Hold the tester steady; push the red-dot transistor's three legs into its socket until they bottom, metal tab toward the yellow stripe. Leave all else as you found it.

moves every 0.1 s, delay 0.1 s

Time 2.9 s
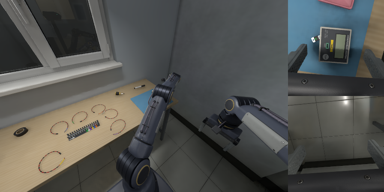C539 R584622309500600500442500582110e572549233 L547651425483597520576500565100e522578345

L498510499
L499504499
hold
L500499499500500500460
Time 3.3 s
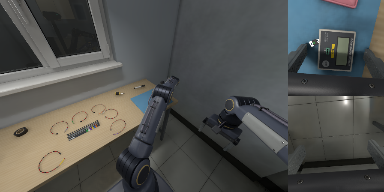C539 R584622309500600500442500582110e572549233 L547655425483597520576500565100e522579346

L500499498500500500460
L500499498500500500460
hold
hold
L499498499500500500460
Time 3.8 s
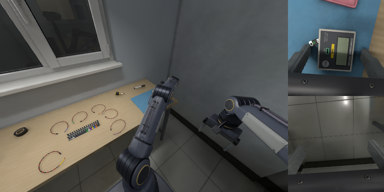C539 R584622309500600500442500582110e572549233 L547655425483597520576500565074e522579346

L499498499500500500460
L500499499500500500460
L500499499500500500460
L500499499500500500460
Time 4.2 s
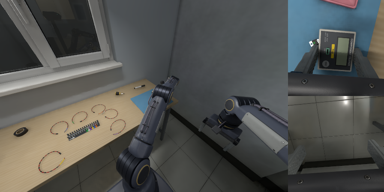C539 R584622309500600500442500582110e572549233 L547655425483597520576500565060e522579346

hold
L500497498
L500494498501501500500
L501491496501504500500
L502490493500507500500
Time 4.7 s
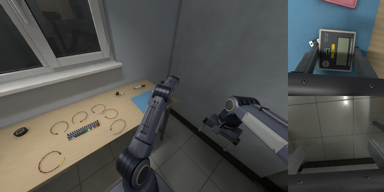C539 R584622309500600500442500582110e572549233 L547654425483596521578500563059e521578345

L504492489500512500500
L505496486500517500500
L505499484500519500500
L505502484500519500500
